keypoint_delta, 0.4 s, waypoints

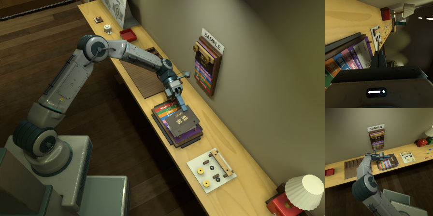R 84 888 682, 41 31 -86, 7 -95 -32, 1. Base. Camera 984, -1 79 61, 100 1 0

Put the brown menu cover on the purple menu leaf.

R525534502477481483478489489 B500500500
